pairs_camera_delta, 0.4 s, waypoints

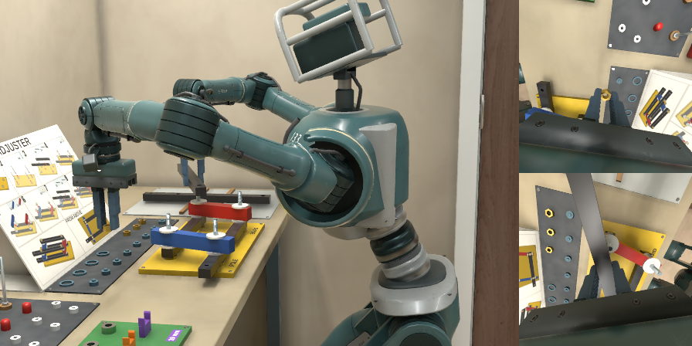R -157 17 1748, 3 98 22, 97 -8 24, 25. L -288 94 1400, 3 98 21, -96 -3 29, 16. Base. Camera 516, -2 -98 -21

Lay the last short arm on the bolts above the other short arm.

R: position x=-15 y=+14 z=-84 rotation rx=+0.1 ry=+16.8 rz=+3.9 grip=-12 | L: position x=-1 y=+0 z=+1 rotation rx=-1.2 ry=-47.8 rz=-10.0 grip=-9
